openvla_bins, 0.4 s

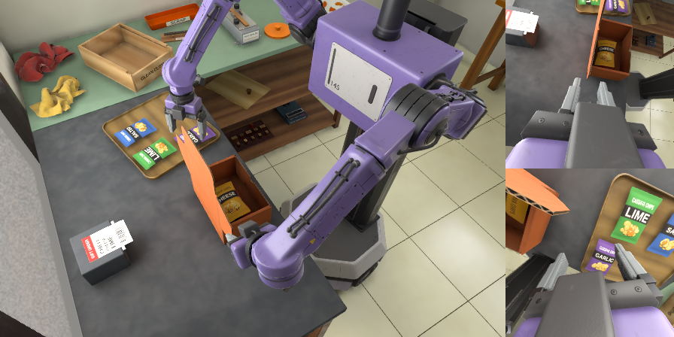R -201 -117 1121, -2 68 74, -95 -24 19, 90. L -29 149 805, -35 -2 94, 86 -40 32, 34. Base. Camera 934, 0 -62 -78

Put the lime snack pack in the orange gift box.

68 129 154 128 163 171 245 128 128 128 128 128 128 92 128 128 128
